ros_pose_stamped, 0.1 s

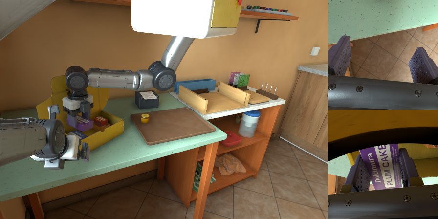R 391 86 106, 10 -1 -100, -3 -100 1, 46. L 228 258 122, 38 -52 -76, -80 -60 0, 94. Base. Camera -209 522 485, 42 -80 -42, -87 -49 6
right_pose: {position: {x: 0.3908, y: 0.0857, z: 0.1063}, orientation: {x: 0.999, y: -0.015, z: 0.049, w: 0.004}}
right_gripper: {position: 0.0465}
left_pose: {position: {x: 0.2275, y: 0.2582, z: 0.1221}, orientation: {x: 0.839, y: -0.422, z: 0.307, w: 0.154}}
left_gripper: {position: 0.0940}
base: {forward: 0.0000, left: 0.0000, turn_left: 0.000}

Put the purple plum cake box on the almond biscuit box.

right_pose: {position: {x: 0.4031, y: 0.0974, z: 0.1063}, orientation: {x: 0.998, y: -0.037, z: 0.052, w: 0.002}}
right_gripper: {position: 0.0409}
left_pose: {position: {x: 0.2271, y: 0.2577, z: 0.1220}, orientation: {x: 0.839, y: -0.422, z: 0.307, w: 0.155}}
